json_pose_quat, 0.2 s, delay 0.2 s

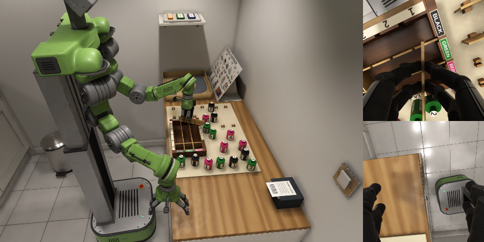R 311 -525 133, 0 0 -100, -98 17 0, 126, tips 18 -74 147, 18 74 147, -18 74 147, -18 -74 147. L 501 63 112, 0 0 -100, 48 88 0, 0, tips 19 6 146, 18 -8 147, -18 -7 146, -18 7 146. Base. Camera 277 -1020 992, 13 76 -63, 99 -17 0
{"right": {"position": [0.311, -0.525, 0.133], "rotation": [0.001, -0.643, 0.766, 0.001], "gripper": 0.126, "thumb": [0.018, -0.074, 0.147], "index": [0.018, 0.074, 0.147], "middle": [-0.018, 0.074, 0.147], "ring": [-0.018, -0.074, 0.147]}, "left": {"position": [0.501, 0.063, 0.112], "rotation": [0.002, 0.247, 0.969, 0.001], "gripper": 0.000, "thumb": [0.019, 0.006, 0.146], "index": [0.018, -0.008, 0.147], "middle": [-0.018, -0.007, 0.146], "ring": [-0.018, 0.007, 0.146]}, "base": [0.000, 0.000, 0.000]}

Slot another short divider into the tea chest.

{"left": {"position": [0.473, -0.005, 0.108], "rotation": [0.001, 0.102, 0.995, 0.000], "thumb": [0.019, -0.017, 0.133], "index": [0.018, 0.025, 0.125], "middle": [-0.018, 0.024, 0.127], "ring": [-0.018, -0.021, 0.129]}}
